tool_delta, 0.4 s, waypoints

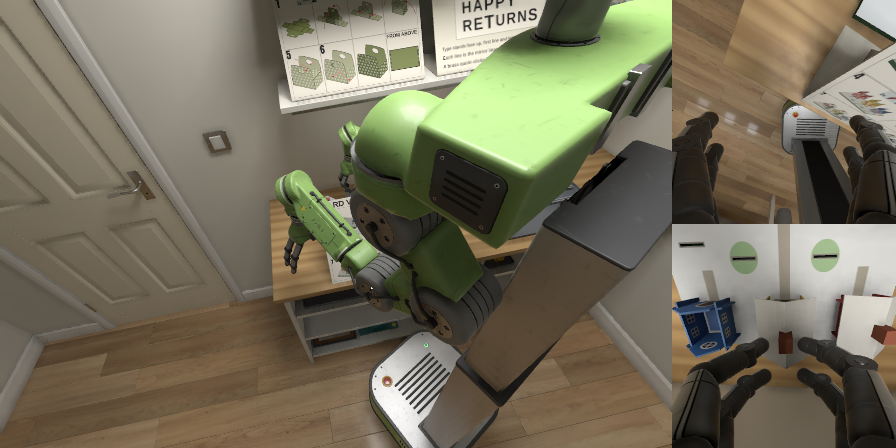R -6 808 972, -1 100 9, -97 1 -24, 28, tips 19 -22 147, 18 22 147, -18 21 147, -18 -22 147. L -146 714 560, 0 100 0, 80 0 60, 126, tips 18 74 147, 18 -74 147, -18 -74 147, -18 74 147. Base. Camera 932, -7 73 68, 100 10 0

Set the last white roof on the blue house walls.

R507471471500500500501t500500500i500500500m500500500r500500500 L500500500 B500500500
